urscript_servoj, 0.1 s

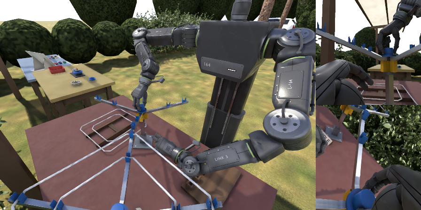R joints 83 76 -113 137 29 -55 74, 399 -238 251, -2 1 -100, 99 15 -2, 25, tips 13 21 104, 20 59 105, 5 58 105, -9 36 47, -18 35 43. L joints 56 22 -108 66 17 45 79, 422 -66 160, -41 -74 -53, -52 67 -53, 40, tips 12 -13 105, 20 -66 105, 5 -65 105, -9 -34 55, -18 -33 50. Torso joints 840. Base. Camera 774 274 641, -59 -62 -52, -72 69 1
servoj([1.4405, 1.3221, -1.9726, 2.3852, 0.5147, -0.9633, 1.2894]) # right
rq_move(176) # right
set_thumb([0.013, 0.021, 0.104]) # right
set_index([0.020, 0.059, 0.105]) # right
set_middle([0.005, 0.058, 0.105]) # right
set_ring([-0.009, 0.036, 0.047]) # right
set_little([-0.018, 0.035, 0.043]) # right
servoj([0.9747, 0.3816, -1.8873, 1.1453, 0.2928, 0.7882, 1.3873]) # left
rq_move(127) # left
set_thumb([0.012, -0.013, 0.105]) # left
set_index([0.020, -0.066, 0.105]) # left
set_middle([0.005, -0.065, 0.105]) # left
set_ring([-0.009, -0.034, 0.055]) # left
set_little([-0.018, -0.033, 0.050]) # left
set_torso([0.840])
set_base([0.000, 0.000, 0.0000])

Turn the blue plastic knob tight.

servoj([1.3740, 1.2183, -1.9142, 2.4200, 0.4443, -1.2752, 1.6618]) # right
rq_move(222) # right
set_thumb([0.016, 0.036, 0.100]) # right
set_index([0.019, 0.051, 0.103]) # right
set_middle([0.005, 0.052, 0.102]) # right
set_little([-0.018, 0.035, 0.042]) # right
servoj([0.9748, 0.3825, -1.8871, 1.1471, 0.2929, 0.7873, 1.3865]) # left
set_thumb([0.013, -0.012, 0.105]) # left
set_index([0.019, -0.066, 0.105]) # left
set_little([-0.018, -0.033, 0.049]) # left
